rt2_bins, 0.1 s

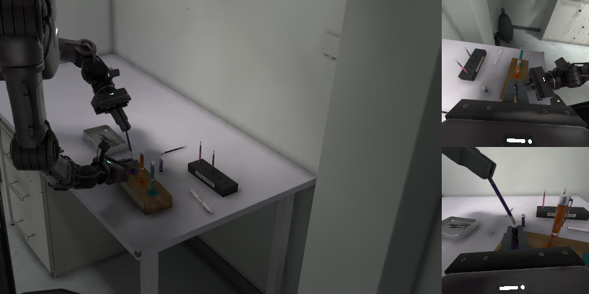R 324 163 75, 72 66 -21, 68 -74 0, 9. L 307 192 188, 39 -70 -60, -87 -49 0, 4. Base. Camera 204 -1387 998, 22 85 -48, 97 -22 6

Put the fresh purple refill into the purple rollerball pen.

0 128 128 128 128 128 128 255 128 128 128 128 128 128 255 128 128 128
